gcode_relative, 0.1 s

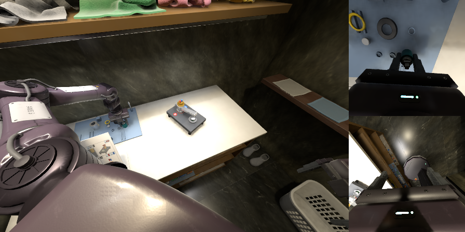R 356 -300 294, 0 0 -100, -87 -50 0, 110. L 373 571 34, 0 0 -100, 76 -66 0, 32. Base. Camera 122 38 686, 56 31 -77, 48 -88 0

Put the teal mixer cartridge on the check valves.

T2 G91 G1 X-0.1 Y-0.8 Z12.5 A0.0 B0.0 C0.0 S0.0
